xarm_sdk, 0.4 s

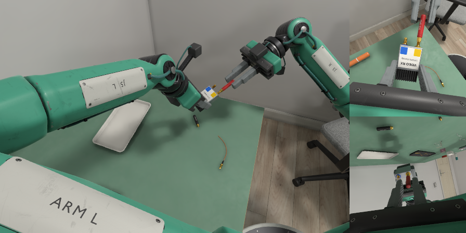R 554 115 944, -26 88 -41, -96 -27 4, 20. L 538 211 911, 19 -59 -78, -96 -28 -2, 43. Camera 130 360 1392, 60 -10 -79, -22 -97 -4
right.set_servo_cartesian([553.9, 115.3, 943.7, 173.7, 65.8, -80.2])
right.set_gripper_position(152)
left.set_servo_cartesian([537.9, 211.3, 911.2, -178.5, -38.5, -74.7])
left.set_gripper_position(332)

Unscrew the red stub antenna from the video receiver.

right.set_servo_cartesian([553.5, 115.6, 943.5, 118.9, 32.6, -146.8])
left.set_servo_cartesian([537.8, 211.4, 911.5, -178.5, -38.5, -74.6])
left.set_gripper_position(258)
